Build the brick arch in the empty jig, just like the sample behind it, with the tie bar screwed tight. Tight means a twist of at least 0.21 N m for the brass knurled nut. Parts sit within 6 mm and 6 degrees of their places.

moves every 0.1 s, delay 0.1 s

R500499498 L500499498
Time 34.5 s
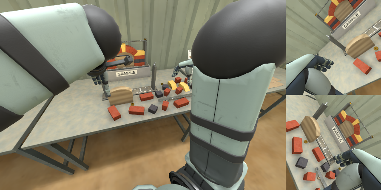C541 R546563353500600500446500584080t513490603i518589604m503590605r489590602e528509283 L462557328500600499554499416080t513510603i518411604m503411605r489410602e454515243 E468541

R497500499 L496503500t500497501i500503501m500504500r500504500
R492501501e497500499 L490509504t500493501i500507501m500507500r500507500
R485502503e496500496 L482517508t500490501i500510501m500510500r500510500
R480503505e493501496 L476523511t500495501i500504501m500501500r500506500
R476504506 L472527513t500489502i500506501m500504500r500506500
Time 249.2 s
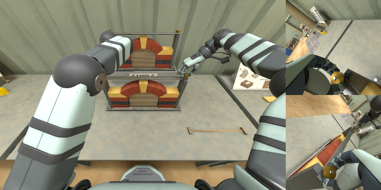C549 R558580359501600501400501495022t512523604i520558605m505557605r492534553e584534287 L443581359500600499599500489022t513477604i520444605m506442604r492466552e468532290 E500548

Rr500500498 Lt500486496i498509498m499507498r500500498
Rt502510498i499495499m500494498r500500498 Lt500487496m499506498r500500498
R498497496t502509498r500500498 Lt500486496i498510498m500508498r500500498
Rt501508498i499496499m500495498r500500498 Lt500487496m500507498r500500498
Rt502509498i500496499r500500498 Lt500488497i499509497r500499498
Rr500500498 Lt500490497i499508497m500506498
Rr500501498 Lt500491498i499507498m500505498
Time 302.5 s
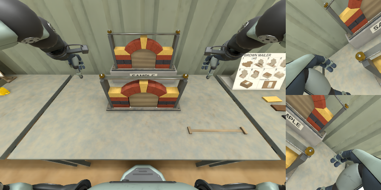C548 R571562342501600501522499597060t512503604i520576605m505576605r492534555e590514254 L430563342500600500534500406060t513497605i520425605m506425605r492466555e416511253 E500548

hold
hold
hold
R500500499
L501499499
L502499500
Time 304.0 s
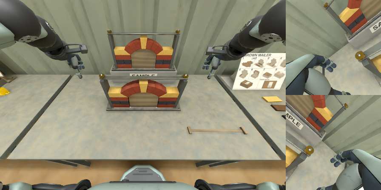C548 R571562342501600500522499597060t512503604i520576605m505576605r492534555e590514254 L430563342499600500534500406060t513497605i520425605m506425605r492466555e416511254 E500548

done
